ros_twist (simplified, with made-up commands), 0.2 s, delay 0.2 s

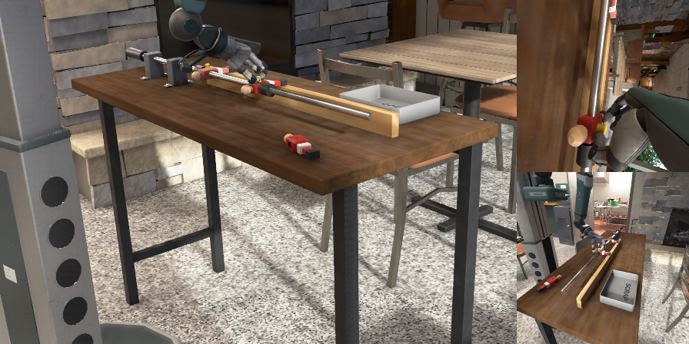R 465 -210 74, 23 -67 -70, 95 31 1, 10, tips 16 29 106, 17 65 108, 6 43 74. Base. Camera -786 -1286 442, 70 62 -34, 65 -76 -6

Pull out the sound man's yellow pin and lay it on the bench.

twist: {linear: {x: -0.002, y: -0.002, z: 0.004}, angular: {x: 0.00, y: 0.00, z: 0.00}}
gripper: {position: 0.002}
thumb: {thumb_x: -0.002, thumb_y: 0.005, thumb_z: -0.003}
index: {index_x: 0.002, index_y: -0.015, index_z: -0.005}
middle: {middle_x: 0.000, middle_y: 0.000, middle_z: 0.000}
cmd_vel: {linear: {x: 0.000, y: 0.000}, angular: {z: 0.00}}
